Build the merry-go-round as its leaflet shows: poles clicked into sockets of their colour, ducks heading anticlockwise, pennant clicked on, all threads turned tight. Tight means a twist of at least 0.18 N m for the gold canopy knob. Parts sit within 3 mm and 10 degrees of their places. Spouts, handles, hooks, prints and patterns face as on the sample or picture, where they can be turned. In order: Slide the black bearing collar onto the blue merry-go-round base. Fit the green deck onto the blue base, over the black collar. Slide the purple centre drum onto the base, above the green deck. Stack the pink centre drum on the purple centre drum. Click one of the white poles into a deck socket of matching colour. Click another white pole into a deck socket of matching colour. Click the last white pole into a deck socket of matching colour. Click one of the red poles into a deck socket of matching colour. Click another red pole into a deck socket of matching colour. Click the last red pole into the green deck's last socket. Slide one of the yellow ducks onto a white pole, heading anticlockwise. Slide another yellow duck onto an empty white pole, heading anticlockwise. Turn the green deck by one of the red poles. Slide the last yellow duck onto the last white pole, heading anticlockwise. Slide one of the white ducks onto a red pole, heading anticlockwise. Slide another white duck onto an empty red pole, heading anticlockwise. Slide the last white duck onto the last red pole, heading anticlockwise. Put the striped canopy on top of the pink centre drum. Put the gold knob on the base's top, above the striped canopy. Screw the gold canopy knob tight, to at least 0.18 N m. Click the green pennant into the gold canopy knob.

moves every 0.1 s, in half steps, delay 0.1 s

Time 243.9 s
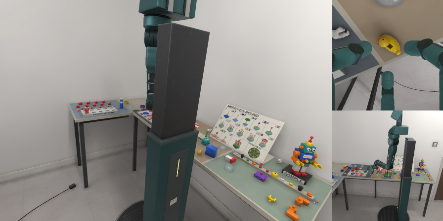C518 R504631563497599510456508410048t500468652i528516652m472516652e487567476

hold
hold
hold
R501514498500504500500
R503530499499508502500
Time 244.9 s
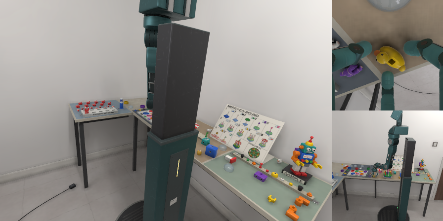C518 R503643564497599511454508412048t500468652i528516652m472516652e487566480

hold
Ri500500501m500500501
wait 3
Rt500505500i496498500m505497500
R500504500t500511500i491495500m510494500
Rt500512500i490494500
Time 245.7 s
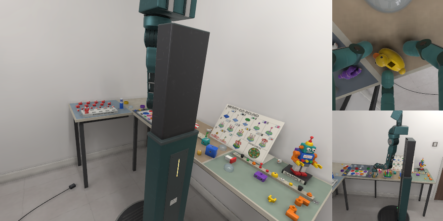C518 R503644564497599511454508412043t500470652i526515652m474515653e487566481

Rt500502499i497498499m504497498
Rt500506498i492495497m509495496
Rt500510496i488493495m514492494
Rt500512496i486492494m514492494
Rt500508497
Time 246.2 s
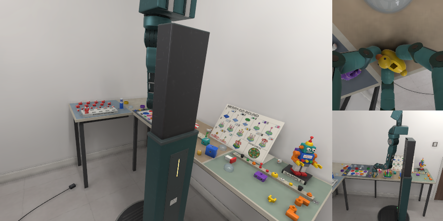C518 R503644564497599511454508412022t500482651i518511651m484509651e487566481

Rt500506498m513493494
R500496500i487492494
R501478498
R503456495500504500500t500506497
R510440483500516500500
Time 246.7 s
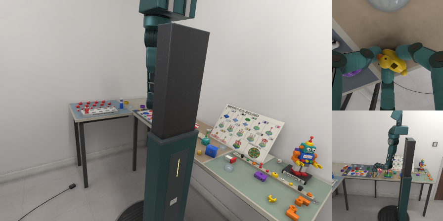C518 R504641564497599511453508412021t500483651i518510652m484509652e487566480

R518434467500528500500
R525432455500540500500
R530434448498546499500
R532438444498550499500
R533442443498552499500i486493493m513494493
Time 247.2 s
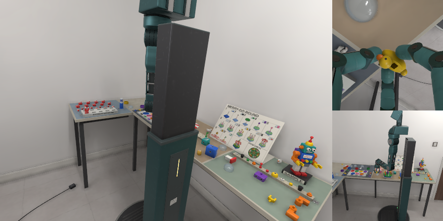C518 R511621551501599511424508436021t500483651i518510652m484509652e485568468

R533448443498554499500i486493493m513494493
R534452441500554500500i486493493m513494493
R535454439500554500500i486493494m513494494
R534458436497556501500i486493494m513494494
R536462438497556501500i486493493m513494493
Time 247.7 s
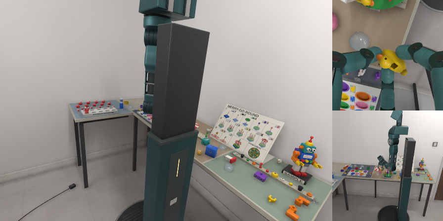C518 R519609536506599510403508476021t500483651i518510652m484509651e484568464

R539468440498556499500i486493493m514494493
R545474438498556499500t500505498i486493493m514494493
R549482439497554501500i486493493m514495493
R554492446497550501500i486493493m514495493
R556502454498546499500i486493493m514495493
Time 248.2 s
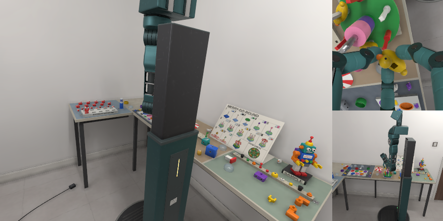C518 R531602519509599506404508527021t500483651i518510652m484509651e484568463

R541508464498536499500i485494493m514495493
R519508472498524499500i485494493m514495493
R505504484498512499500i485494493m514495494
R500502496498504499500i485494493m514495494
Ri485494493m514495494
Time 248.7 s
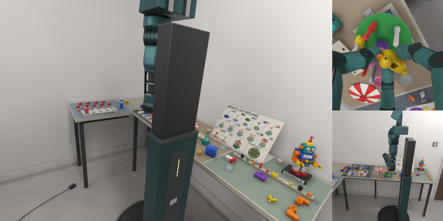C518 R538603512511599502414508550021t500483651i518510652m484509652e485568465

R500500500i485494493m514495493
R500502500499498502500i485494493m514495493
R502516501499496509500i485494493m515495493
R502530504498492515500i485494493m514496493
R501536503498492515500i485494493m515496493
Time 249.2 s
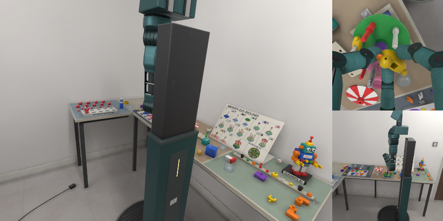C518 R538606512507600502412505548021t500483651i518510652m484509651e485568466

R501534503499494509500i485494493m515496493
R500528500i485494493m515496493
R500520500i485494493m515496493
R500514500i485494493m515496493
R500510500i485494493m515496493
